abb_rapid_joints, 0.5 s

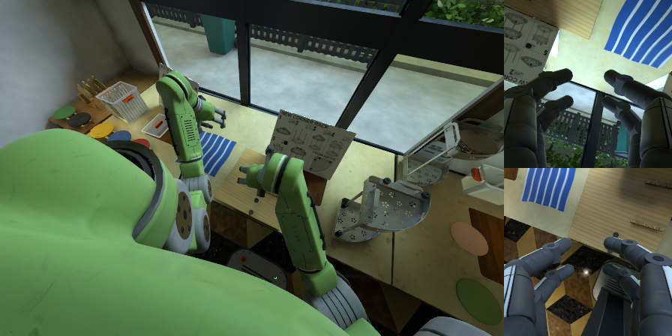R joints -53 -34 83 82 135 128 -101, 343 157 394, 30 40 -87, 37 -89 -28, 36, tips 18 -26 147, 18 26 146, -18 26 146, -18 -26 146. L joints 37 6 41 94 133 158 18, 517 421 393, 49 -6 -87, -26 94 -21, 35, tips 18 26 147, 18 -26 147, -18 -26 146, -18 26 147. Torso joints 830. Base. Camera 95 41 902, 47 23 -85, 45 -89 0
T_ROB_R: MoveAbsJ [-52.9,-33.7,83.4,82.5,134.6,127.8,-101.3], vmax, fine, tool0;
T_ROB_R: g_MoveTo 36.3;
T_ROB_R: Set_thumb [18.4,-26.2,146.7];
T_ROB_R: Set_index [18.4,26.1,146.5];
T_ROB_R: Set_middle [-18.4,26.2,146.4];
T_ROB_R: Set_ring [-18.4,-26.1,146.3];
T_ROB_L: MoveAbsJ [36.5,6.3,40.6,94.0,133.5,157.9,17.6], vmax, fine, tool0;
T_ROB_L: g_MoveTo 35.4;
T_ROB_L: Set_thumb [18.4,25.7,146.5];
T_ROB_L: Set_index [18.4,-25.7,146.5];
T_ROB_L: Set_middle [-18.4,-26.1,146.4];
T_ROB_L: Set_ring [-18.4,26.0,146.7];
Set_torso [830.1];
Set_base [0.0,0.0,0.0];

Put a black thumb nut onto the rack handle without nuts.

T_ROB_R: MoveAbsJ [-53.3,-32.9,83.4,81.6,134.4,127.8,-101.0], vmax, fine, tool0;
T_ROB_R: Set_index [18.4,26.2,146.4];
T_ROB_R: Set_middle [-18.4,26.3,146.4];
T_ROB_R: Set_ring [-18.4,-26.2,146.2];
T_ROB_L: MoveAbsJ [37.0,6.8,40.1,93.8,134.1,157.5,17.7], vmax, fine, tool0;
T_ROB_L: Set_index [18.4,-25.8,146.4];
T_ROB_L: Set_middle [-18.4,-26.3,146.3];
T_ROB_L: Set_ring [-18.4,26.4,146.7];
Set_base [0.0,-1.4,0.0];
